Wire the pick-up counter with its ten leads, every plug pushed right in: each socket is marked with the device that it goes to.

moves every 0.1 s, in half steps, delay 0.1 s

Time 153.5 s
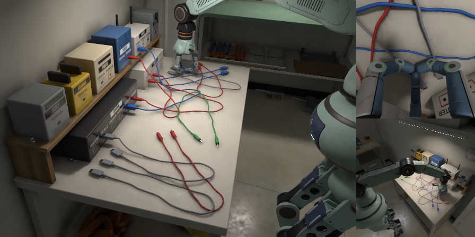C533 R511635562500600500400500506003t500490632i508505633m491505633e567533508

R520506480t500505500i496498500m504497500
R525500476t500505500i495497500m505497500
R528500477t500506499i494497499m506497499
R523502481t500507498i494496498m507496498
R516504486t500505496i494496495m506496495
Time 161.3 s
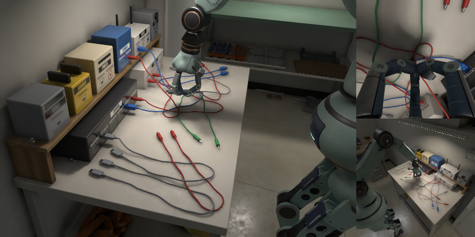C533 R502620477484599493402485511000t500492631i508504632m493502632e566494465

R440526411498486507500t500512491i481490483m519491483
R440526424496488506500t500513490i480489482m520490481
R441528443496490506500t500514488i478488479m522489478
R442528470498492505500t500516487i476487476m524488475
R445528495t500517486i475486474m525487473
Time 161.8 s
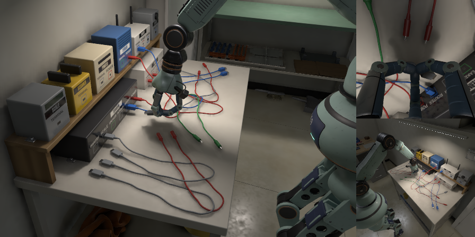C533 R486627457481598489402480500000t500493631i508504632m494502632e557505457

R457522505t500518485i475486473m525487472
R473514508t500518484i474485471m525487471
R487506505t500519484i473485470m526487471
R496504501t500519483i473485469m526486469
Rt500517486i476487475m523488475
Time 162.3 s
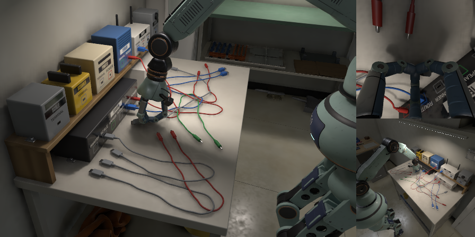C533 R478632458480597489402480499000t500493631i507503632m495502631e553511458

Rt500513490i479489481m520490481
Rt500510493i484492487m516492487
Ri484492488m515493488
Rt500510493
Ri483492487m515493487
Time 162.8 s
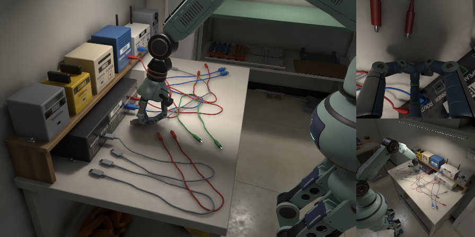C533 R478632458480597489402479499000t500493632i508502632m495501632e553511458

R494496502500506500500
R487492505501514497500
R477490508501522497500
R469488509501528497500
R473488508501524497500
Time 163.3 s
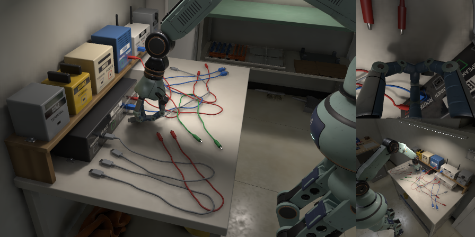C533 R474630459480598492402481511000t500493632i508502632m495501632e552513458

R481492507501518497500
R489496506
R491502505
R492504503
R492504503
